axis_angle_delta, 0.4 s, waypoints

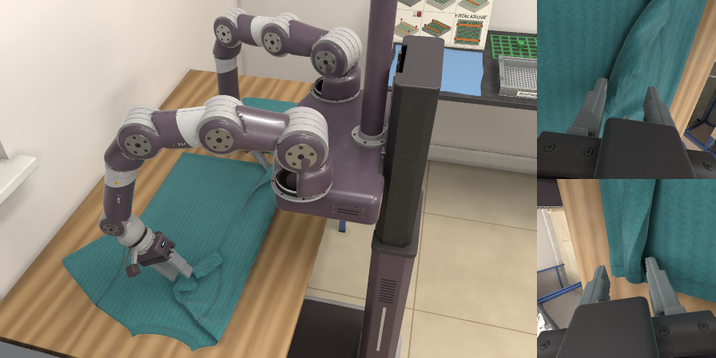R 261 -249 38, -67 21 -71, 74 8 -67, 45. L 365 259 54, -54 -11 -83, -84 4 54, 46. Base. Camera -136 1018 1090, 24 -73 -65, -96 -28 -4

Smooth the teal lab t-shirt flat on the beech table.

right position: 0.3 0.1 0.3; rotation: -0.31 -0.95 0.03 12.8; gripper: 7.5
left position: 0.2 -0.1 0.1; rotation: 0.20 -0.98 0.00 9.4; gripper: 7.5
base: 0.0 0.0 0.0
